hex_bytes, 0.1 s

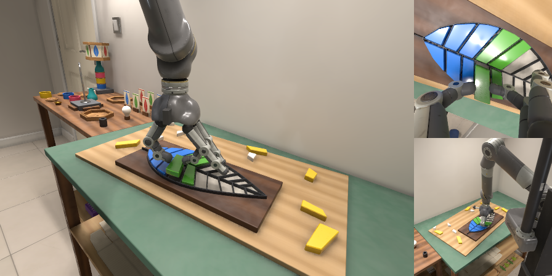R -58 277 485, 4 100 -1, 98 -4 -19, 25, tips 0 -26 159, 30 109 170, 0 22 160, -30 122 159. Base. Camera 339, 2 39 92, 100 -6 0

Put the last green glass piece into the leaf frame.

8058008248147FD7F3EEF800800800800800800800800800800800800800800800
